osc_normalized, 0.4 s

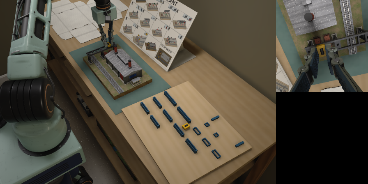R 472 440 105, 0 -1 -100, -100 2 0, 17. Base. Camera 22 -524 871, 37 58 -73, 83 -55 -2

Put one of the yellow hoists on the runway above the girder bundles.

[-0.001, 0.001, -0.022, 0.000, 0.000, 0.000, 1.00, 0.000, 0.000, 0.000]
